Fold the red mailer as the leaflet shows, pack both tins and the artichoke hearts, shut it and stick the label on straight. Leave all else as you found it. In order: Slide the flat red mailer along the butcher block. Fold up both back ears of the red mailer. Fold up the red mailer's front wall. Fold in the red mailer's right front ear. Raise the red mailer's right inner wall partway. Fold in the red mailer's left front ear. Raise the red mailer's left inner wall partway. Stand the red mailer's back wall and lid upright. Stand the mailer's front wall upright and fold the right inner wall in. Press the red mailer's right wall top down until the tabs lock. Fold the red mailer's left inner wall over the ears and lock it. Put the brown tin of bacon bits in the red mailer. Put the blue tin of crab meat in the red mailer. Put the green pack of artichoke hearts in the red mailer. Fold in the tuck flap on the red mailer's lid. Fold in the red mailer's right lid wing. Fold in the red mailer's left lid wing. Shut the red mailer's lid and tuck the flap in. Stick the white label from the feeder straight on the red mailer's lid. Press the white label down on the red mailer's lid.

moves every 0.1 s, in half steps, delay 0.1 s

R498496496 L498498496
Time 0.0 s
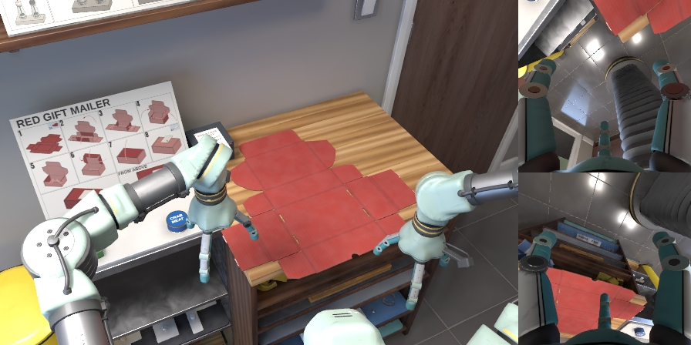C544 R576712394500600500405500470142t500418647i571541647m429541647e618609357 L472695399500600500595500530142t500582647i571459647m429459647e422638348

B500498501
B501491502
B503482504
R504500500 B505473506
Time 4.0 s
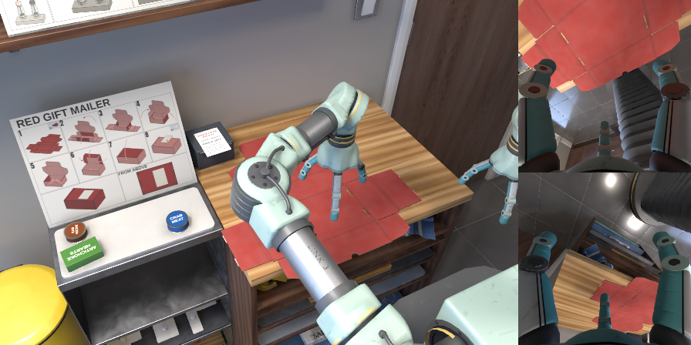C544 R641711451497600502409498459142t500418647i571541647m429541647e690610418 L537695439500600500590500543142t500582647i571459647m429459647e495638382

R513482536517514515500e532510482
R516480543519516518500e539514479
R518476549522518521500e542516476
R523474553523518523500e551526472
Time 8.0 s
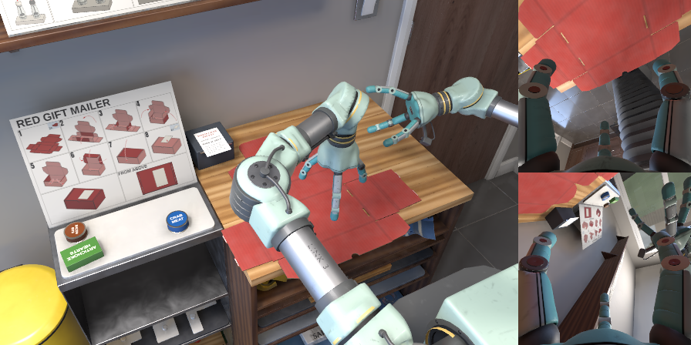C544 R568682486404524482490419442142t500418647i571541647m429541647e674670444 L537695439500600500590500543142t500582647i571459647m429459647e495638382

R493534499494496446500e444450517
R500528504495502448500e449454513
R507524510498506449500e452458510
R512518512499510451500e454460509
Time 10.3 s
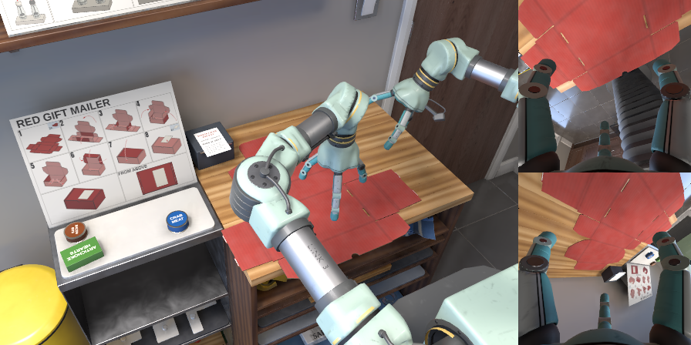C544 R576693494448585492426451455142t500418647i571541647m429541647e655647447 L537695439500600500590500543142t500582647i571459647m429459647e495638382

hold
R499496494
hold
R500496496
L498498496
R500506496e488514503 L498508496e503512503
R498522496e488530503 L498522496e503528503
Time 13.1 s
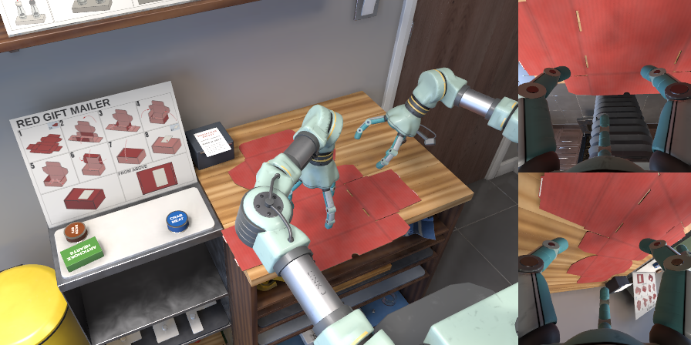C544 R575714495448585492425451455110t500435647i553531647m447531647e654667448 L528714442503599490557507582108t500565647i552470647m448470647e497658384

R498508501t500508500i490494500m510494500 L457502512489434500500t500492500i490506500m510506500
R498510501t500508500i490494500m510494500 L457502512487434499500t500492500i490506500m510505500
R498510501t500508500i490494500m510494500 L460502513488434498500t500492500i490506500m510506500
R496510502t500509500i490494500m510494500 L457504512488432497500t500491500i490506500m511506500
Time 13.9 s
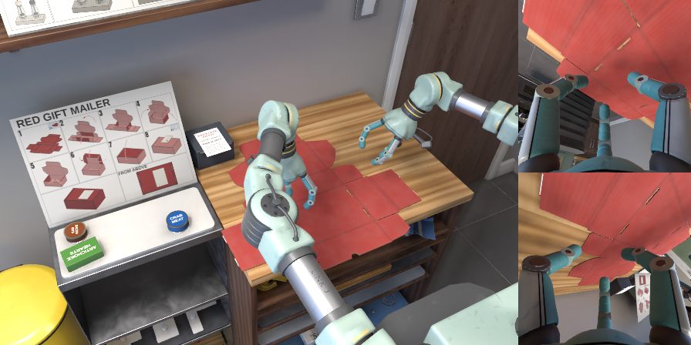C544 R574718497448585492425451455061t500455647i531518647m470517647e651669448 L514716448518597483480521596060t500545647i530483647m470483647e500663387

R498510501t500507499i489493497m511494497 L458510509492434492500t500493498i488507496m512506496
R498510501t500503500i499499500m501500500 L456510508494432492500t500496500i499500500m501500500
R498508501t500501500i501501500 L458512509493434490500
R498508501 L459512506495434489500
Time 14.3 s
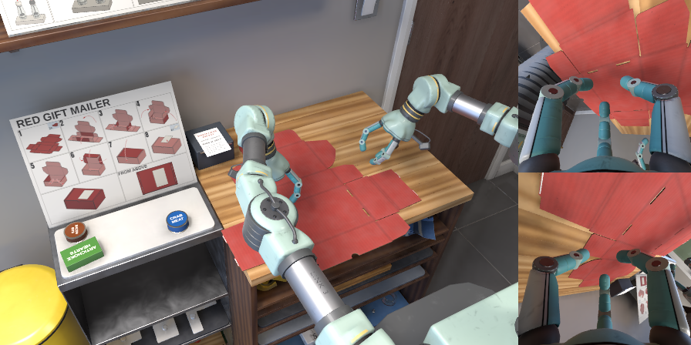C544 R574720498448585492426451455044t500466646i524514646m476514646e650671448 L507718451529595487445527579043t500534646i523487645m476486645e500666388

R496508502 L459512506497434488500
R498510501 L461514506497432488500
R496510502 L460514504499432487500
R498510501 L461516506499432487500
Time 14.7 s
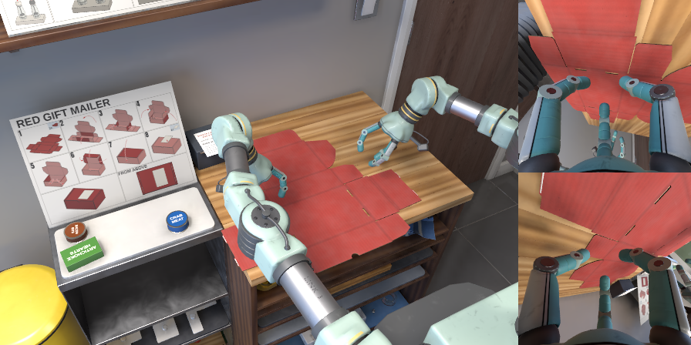C544 R573722499448585492426451455050t500467647i528516646m472517647e649672449 L499720453538592499421534551049t500533647i528484647m472484647e496670386

R498508501 L460516504499432487500
R497508499 L461516506499432487500
R498508501 L461516506499432487500e457542464
R498510501 L462514507501434487500e463544464
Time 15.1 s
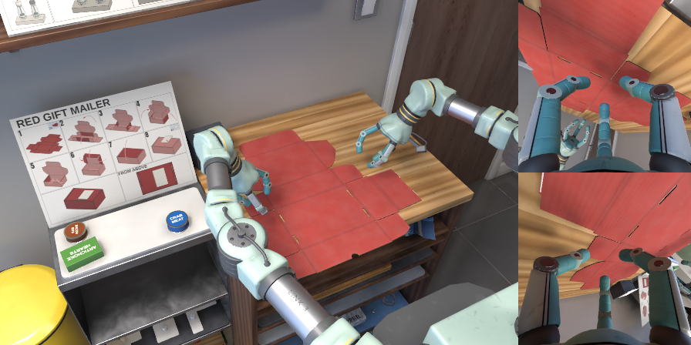C544 R573724500448585492426451455050t500467647i528517646m472517647e648673449 L492723456543589514410541515049t500533647i528483647m472483647e486675379

R499510503 L462514507501432487500e464546467
R498510501500498500500 L465514509501436487500
R500506500 L476510504501454491500
hold
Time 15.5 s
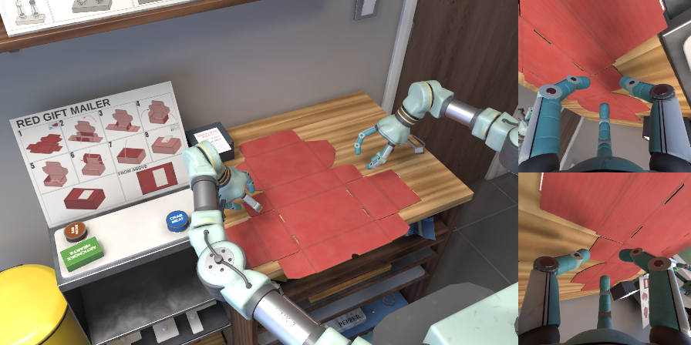C544 R572726501448585492426451455050t500467647i528517646m472517647e646674449 L485726458540586531415548479049t500533647i528483647m472483647e479683371

hold
hold
hold
hold
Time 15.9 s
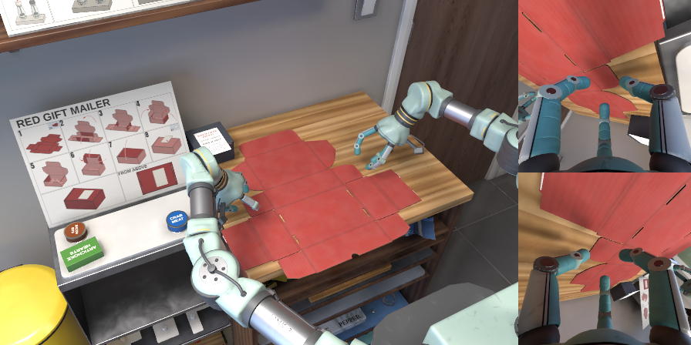C544 R572727501448585492426451454050t500467647i528517646m472517647e645675449 L483727459539585535418549471049t500533647i528483647m472483647e477685369

hold
L505496496
R503496497 L506496493
hold
hold
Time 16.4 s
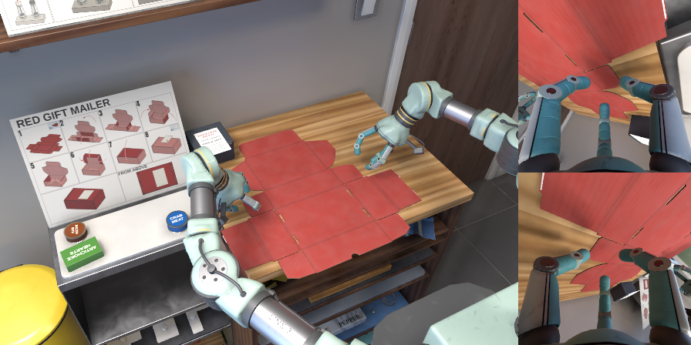C544 R572727501448585492426451454050t500467647i528517646m472517647e645675449 L484727459539585535418549471049t500533647i528483647m472483647e477685369

hold
R502520495 L502518495
R503540492 L504540494
R504552490 L506550489
R505540487 L507540486
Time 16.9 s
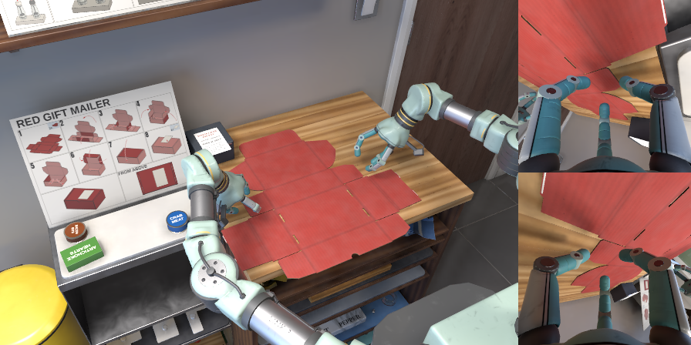C544 R572730501448585492426451454050t500467647i528517646m472517647e646677449 L484730458539585535418549471049t500533647i528483647m472483647e476687368

R510522478 L510522476
R515506470 L513508470
R513502470 L513500475
Lt500501500
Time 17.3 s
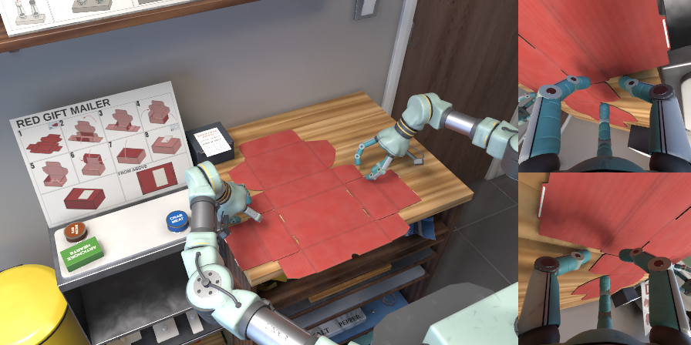C544 R574735498448585492426451454049t500469646i528517646m472517647e650679449 L485735455539585536418549471049t500532647i528483647m472483647e474691364

Rt500498501 L504500494
Lt500501500
Rt500497501
Rt500496501 Lt500502500 B499500500
B490501499
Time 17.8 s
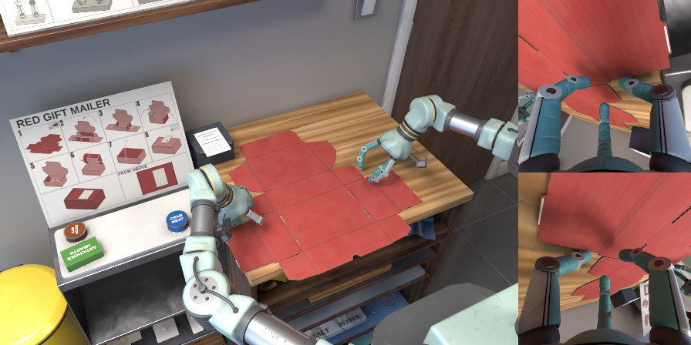C544 R575735497448585492426451454048t500469646i528517646m472517647e652679449 L486735454538585535418549471049t500532646i528483647m472483647e473691363

Rt500495501 B476504497
Lt500503501 B462506494
Rt500492503 Lt500505502 B457507494
Rt500492503 Lt500505502 B463506495
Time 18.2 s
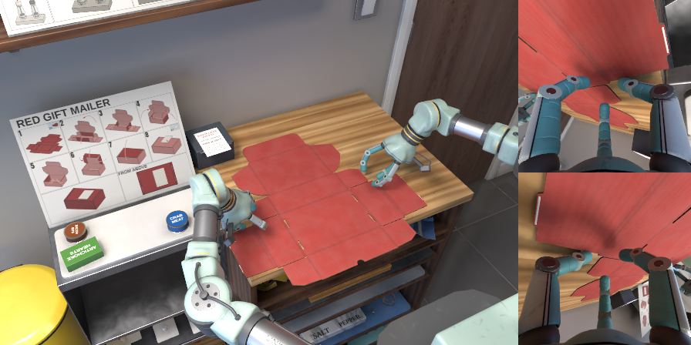C544 R578736490449585492426451455047t500471645i528517646m472517647e656679441 L489736448539585535418549471048t500531645i528483647m472483647e475691356

Rt500494502 B479504497
Rt500498500 Lt500499500
Rt500502499
Rt500502499
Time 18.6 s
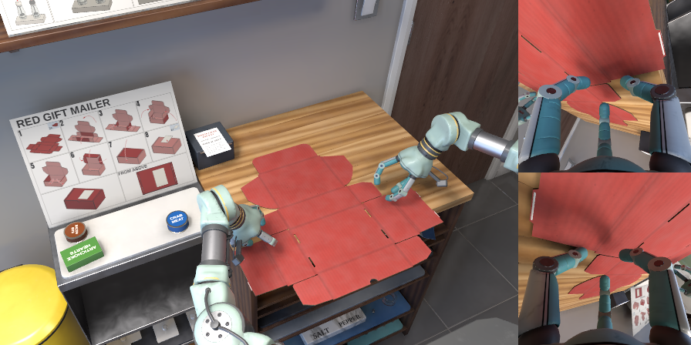C544 R583734478448585493425451455052t500464648i528517646m472517647e659680430 L494734437539585535417549473049t500533647i528483647m472483647e479691348

L503496497500500500500
R504496490 L504494490
Rt500494502 Lt500505501
R502498495500500500500t500494502
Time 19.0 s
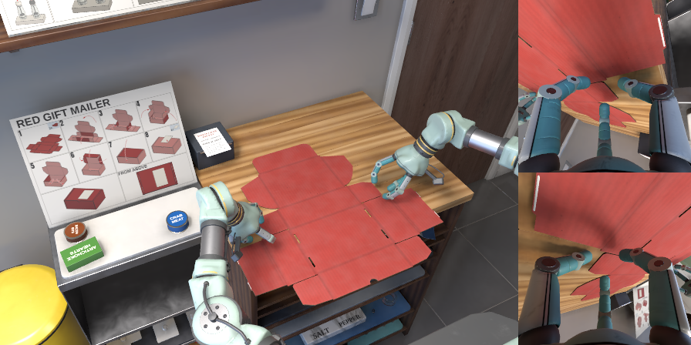C544 R582736480448585493425451456048t500470645i528517646m472517647e659679431 L493735439539585534418549472048t500531646i528483647m472483647e479691348

hold
Rt500494502
Lt500503501
R503500497
R499496498 L502496499
R489484505t500493501 L502482506t500504501
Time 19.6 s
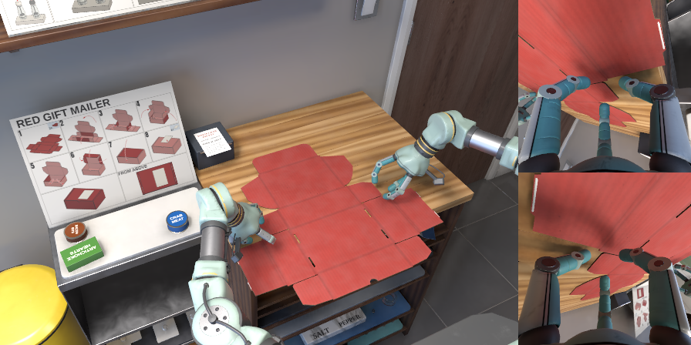C544 R582735480448585493425451456049t500468646i528517646m472517647e659679431 L493735438539585535418549472049t500532646i528483647m472483647e479691348

R472468512500502500500 L504466516
R467480514t500495501 L515468531t500501500
R473506507t500502500 L524484542t500498500
R482526499t500505499 L526512535
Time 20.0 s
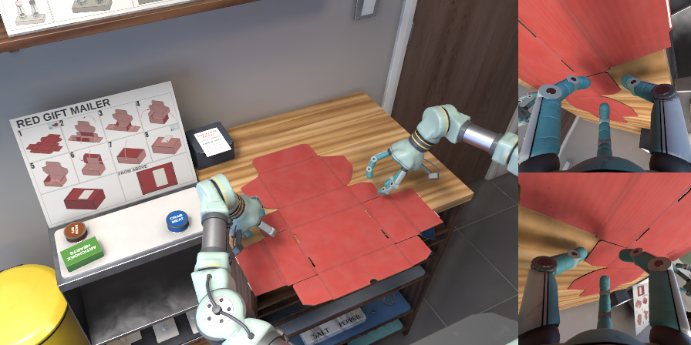C544 R578732482449585493425451457053t500462648i528517646m472517647e654677431 L494731442539585534418549472051t500536647i528483647m472483647e480689351

R487518495 L518526523
R485504491 L512526508
R484500487 L510514502
R484496487 L514504503
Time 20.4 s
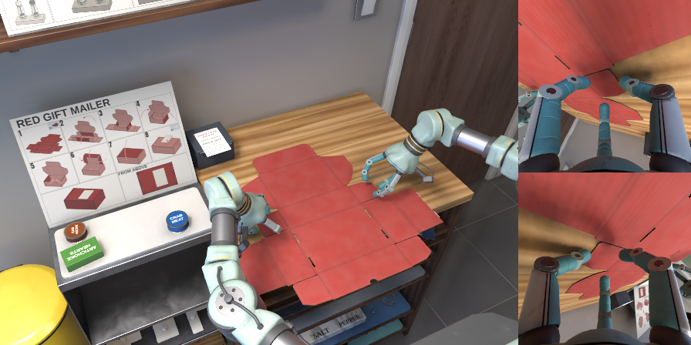C544 R575735482448585493424451457049t500468646i528517646m472517647e651679431 L497735447539585535418549472049t500533647i528483647m472483647e485690356

R486490488 L519502503t500501500
R490478491t500498501 L519496505
R490466491 L519490503
R487454490499500503500 L516478502
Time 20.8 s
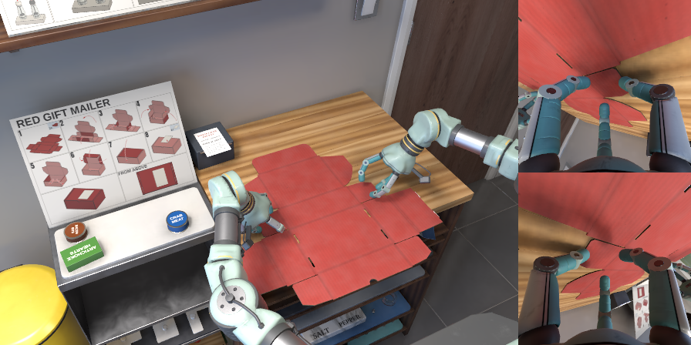C544 R573734481449586493424451457051t500465647i528517646m472517647e650679431 L500735448539585534418549472049t500533647i528483647m472483647e486690357

R479450487498498505500t500502500 L513468501
R471450482497498508500t500504499 L517456504501502497500t500497499
R465452478497498508500t500506499 L525450507502502495500
R457458475497498508500t500508498 L535448511504502494500t500493499
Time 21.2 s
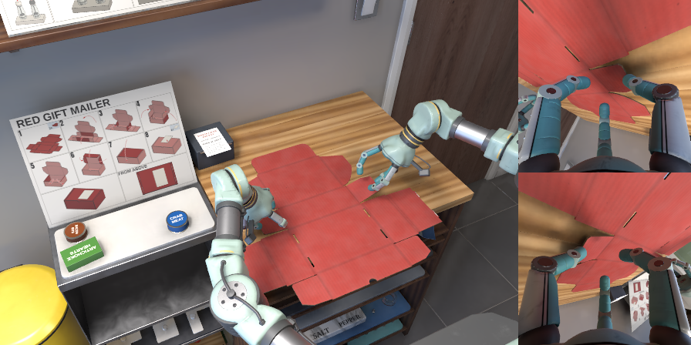C544 R570726480447584492426449457054t500461648i528517646m472517647e649675431 L501730448539585534418549472054t500539648i528483647m472483647e486688358

R449468472495498509500t500510498 L545452514505502491500t500490498
R443480468495496509500t500511498 L553460517504504490500t500487498
R438496466493498509500t500509499 L559472521503504488500t500485497
R443508472t500501500 L556482524504502490500t500494499
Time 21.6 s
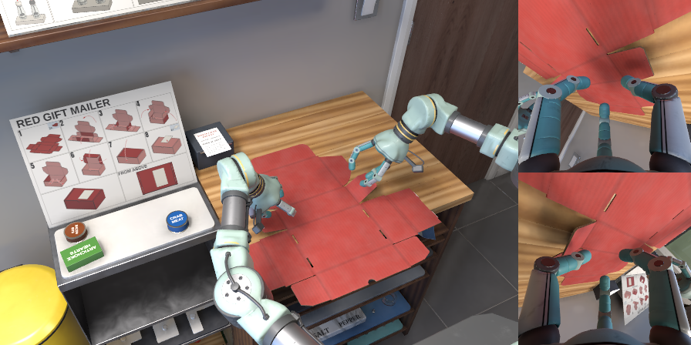C544 R562720475444582490428446456048t500470646i528517646m472517647e645672431 L508722451543583535419552474049t500532646i528483647m472483647e488684360

R450504474498500505500t500497501 L552480521t500502501
R455512471t500496501 L553490517503500497500t500504501
R459522474t500497501 L553500517
R470536480 L549514518
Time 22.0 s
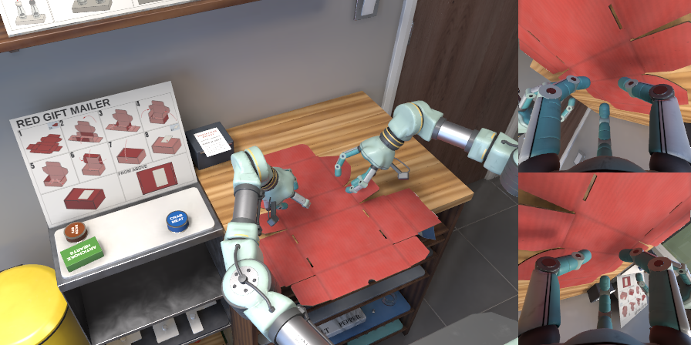C544 R553722471442581489429444457049t500468646i528517646m472517647e640674430 L517720455546581537421556475048t500532646i528483647m472483647e492684363

R482546488t500499500 L546526517
R493550494 L533538512
R496550495 L522546506
R498536494 L511550500
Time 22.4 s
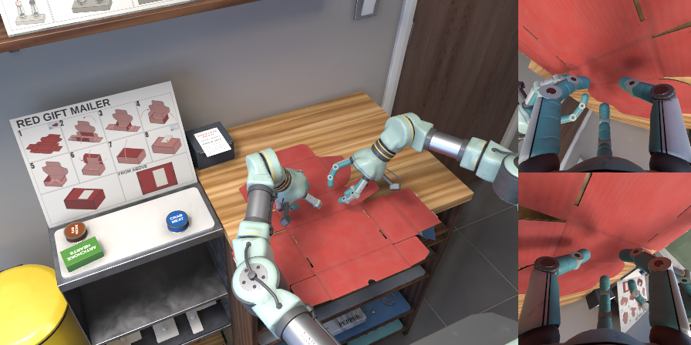C544 R549730470442581489429443457050t500467647i528517646m472517647e638679430 L524725459546581536421556475049t500532646i528483647m472483647e496686366

L506550498
L503536497
L503518497
hold
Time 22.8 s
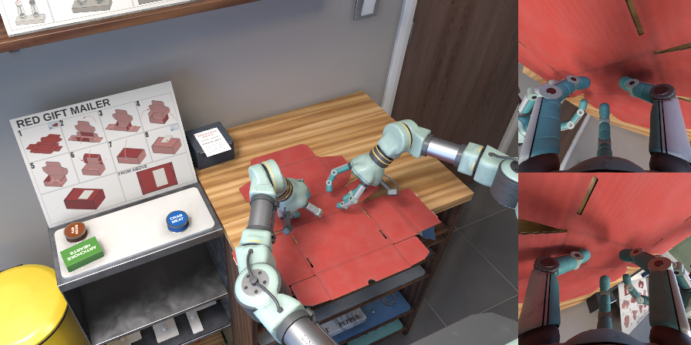C544 R549734470442581489430443457049t500467647i528517646m472517647e637681430 L525733459546581537421556475049t500532646i528483647m472483647e497692366

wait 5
L500496496
hold
hold
R491492493 L475476487
R480488489 L446458475
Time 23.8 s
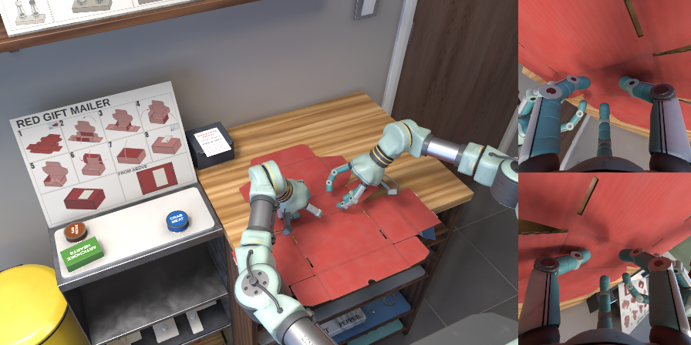C544 R549734470442581489429443457049t500467647i528517646m472517647e637681430 L525734459546581537421556475049t500532646i528483647m472483647e497692366

R474490485 L419450463
R477500486 L411464455
R486510488 L406478453
R495516493 L407490455
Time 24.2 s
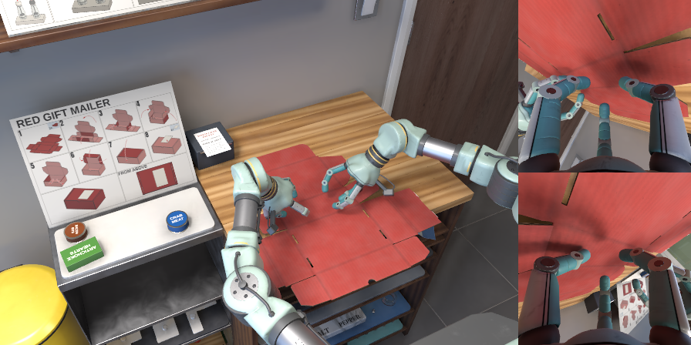C544 R545733468442581489429443457049t500467647i528517646m472517647e634681430 L513727454546581537421556475049t500532646i528483647m472483647e491688362

R501512497 L417506459
L431524464
Rt500497501 L455542476
Rt500496501 L477550486
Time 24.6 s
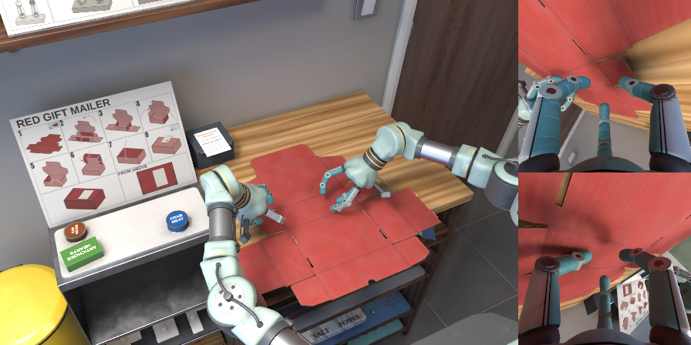C544 R544734468442581489429444457048t500470645i528517646m472517647e633682429 L498728447546581537421556475049t500532646i528483647m472483647e485687356

Rt500495502 L501538497
Rt500494502 L512518503500500500500
L520502507
Rt500493502 L522498506
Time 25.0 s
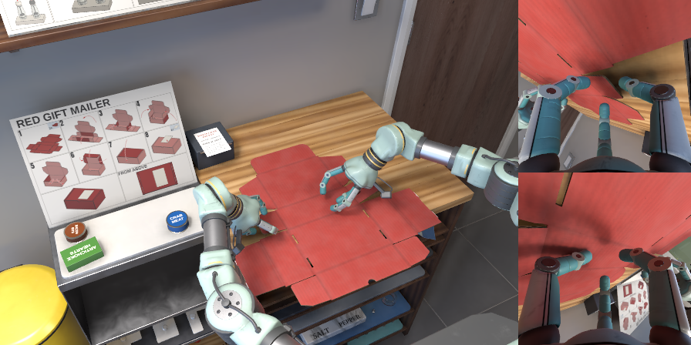C544 R544734468442581489429444457048t500470646i528517646m472517647e633682429 L496735446546581537421556475049t500532646i528483647m472483647e484691355

Rt500492502 L519492505t500501501
L517484504
Rt500491503 L518472506
L523466508
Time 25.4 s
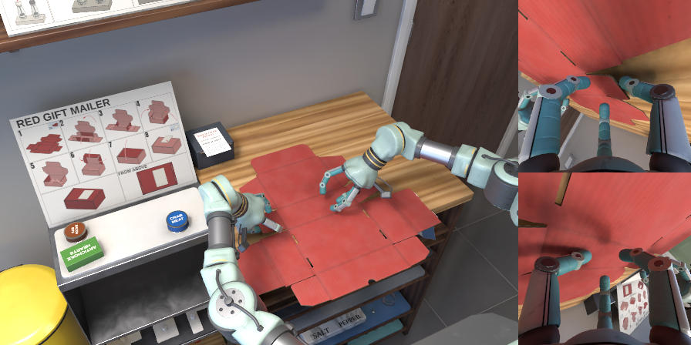C544 R544734468442581489429444457048t500469646i528517646m472517647e633682429 L499734447546581537421556475049t500533647i528483647m472483647e485691356

Rt500491503 L530462509
L533462510
Rt500491502 L538462512t500499499
Rt500490502 L541464515
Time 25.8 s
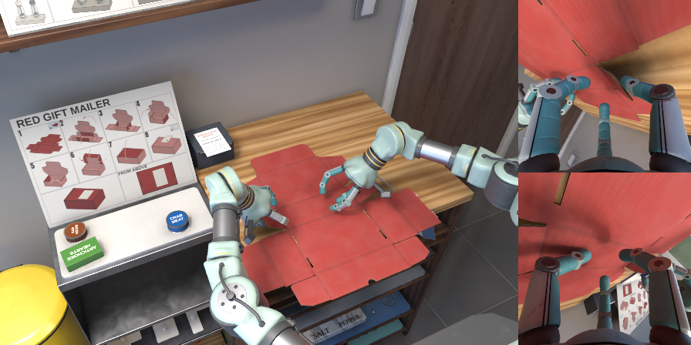C544 R544734468442581489429444457049t500469646i528517646m472517647e633682429 L503728449546581537421556475050t500534647i528483647m472483647e486688358

L547470519t500498499
Rt500490502 L550474520
Rt500490502 L554482520
L557492521
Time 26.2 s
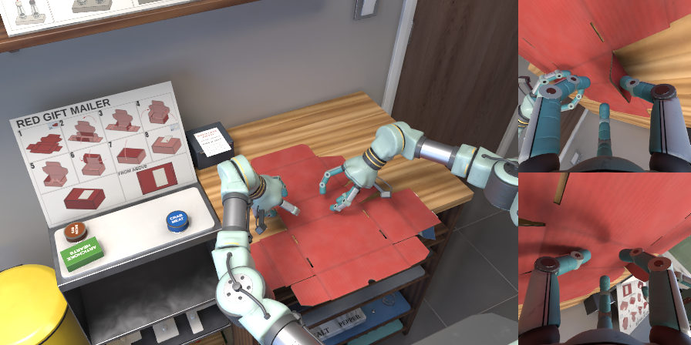C544 R544734468442581489429444457049t500468646i528517646m472517647e633682429 L510723452546581537421556475050t500534647i528483647m472483647e489685361

Rt500489502 L555502522
L552512521t500498500
L542528517
Rt500489502 L531544511
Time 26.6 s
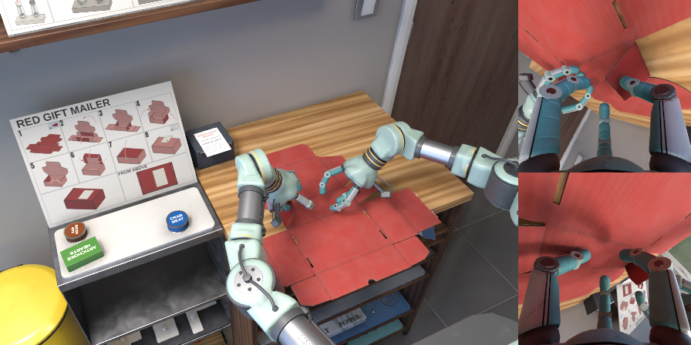C544 R544734468442581489429444457049t500468646i528517646m472517647e633682429 L519723457546581537421556475050t500534647i528483647m472483647e494685365

L518556506
L509558501
Rt500488502 L504542498
Lt500501500
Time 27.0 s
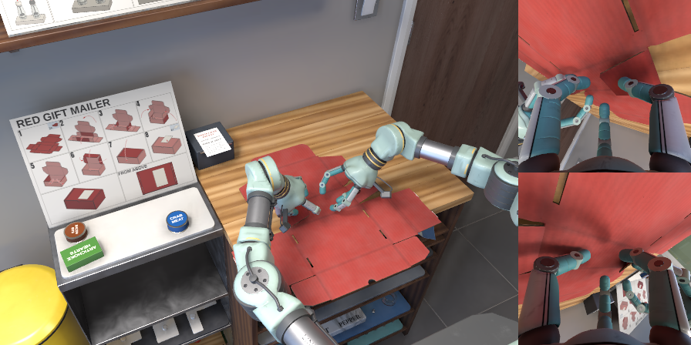C544 R544734468442581489429444457049t500468646i528517646m472517647e633682429 L523731458546581537421556475048t500531646i528483647m472483647e496690366

Lt500503501
R504510498t500489503 Lt500505502
Lt500506502
R506506499 Lt500508502
R519482505 Lt500508502
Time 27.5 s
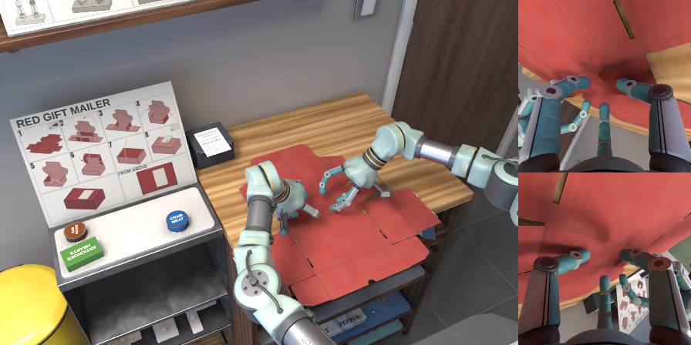C544 R544734468442581489429444457050t500467647i528517646m472517647e633682429 L523733458546581537421556475046t500528645i528483647m472483647e496691366

R539454514t500489502 Lt500509502
R566440526 Lt500510503
R584440534t500503499 Lt500511503
R600458540t500508498 Lt500511503
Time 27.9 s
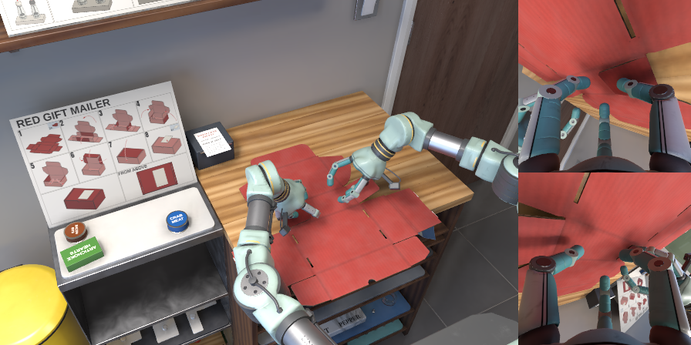C544 R551727471442581489429444457056t500457649i528517646m472517647e637678430 L523733458546581537421556475047t500529645i528483647m472483647e496691366

R603472543t500509498 Lt500512503
R604490545
R596506542 Lt500512503
R571532529 Lt500512503
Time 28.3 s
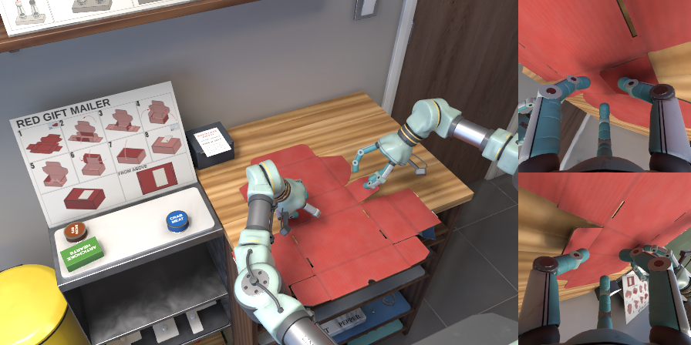C544 R569723479442581489430443457050t500466647i528517646m472517647e647675431 L523733458546581537421556475048t500531646i528483647m472483647e496691366

R541552515 Lt500513503
R512558502
R496548495 Lt500513503
R477526488
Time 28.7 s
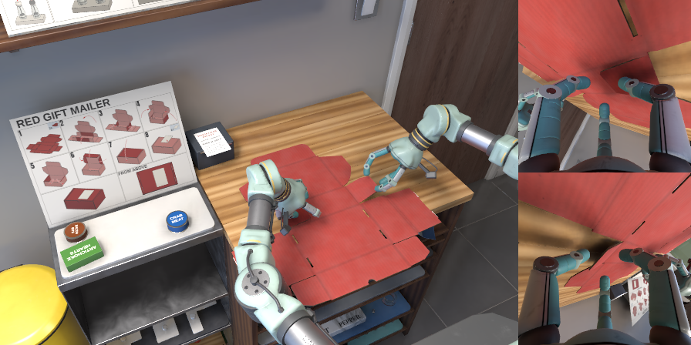C544 R576731482442581489430443457050t500466647i528517646m472517647e651680431 L524733458546581537421556475048t500531646i528483647m472483647e496691366

R466504482 Lt500514503
R461482480
R464466481 Lt500514503
R466460482
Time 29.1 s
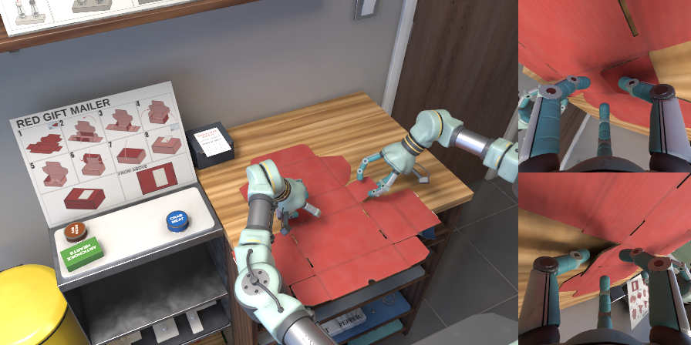C544 R571732480442581489430443457050t500466647i528517646m472517647e649681431 L524733458546581537421556475048t500532646i528483647m472483647e496691366

R466458482 Lt500515503
R464464481
R460466478t500501500
R455472476 Lt500515503
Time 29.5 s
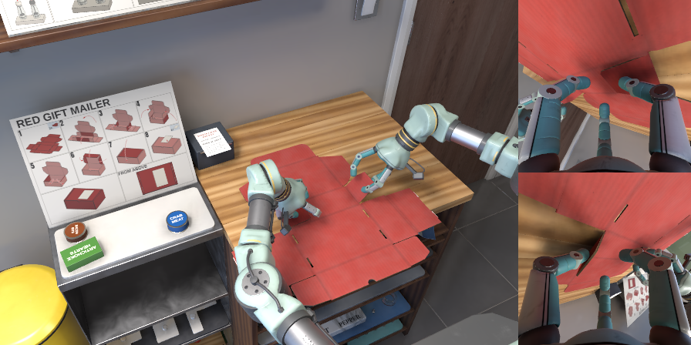C544 R565726477442581489429444457050t500466647i528517646m472517647e647677431 L524733458546581537421556475049t500532646i528483647m472483647e496691366

R450478475
R448486474t500502500
R448494474
R450502474
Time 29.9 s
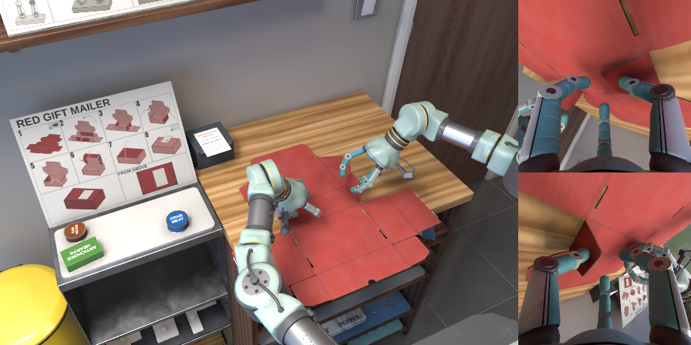C544 R556722473442581489429444457050t500466647i528517646m472517647e642675430 L524733458546581537421556475049t500532646i528483647m472483647e496691366

R453512476
R464530481 Lt500514502
R475546487
R488556492t500502499
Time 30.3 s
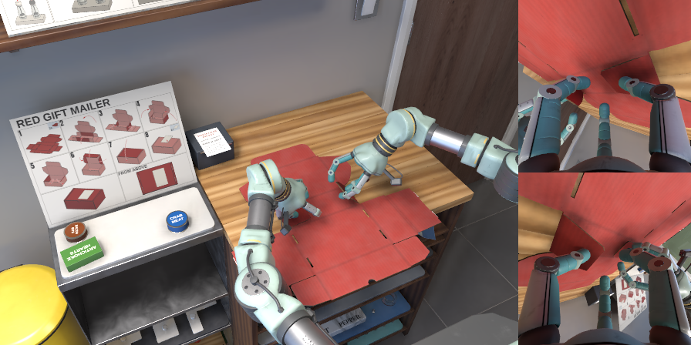C544 R549725470442581489429444457049t500468647i528517646m472517647e637676430 L524733458546581537421556475049t500532646i528483647m472483647e496691366

R496556495
R499538498t500499500
hold
Rt500495502 Lt500513503
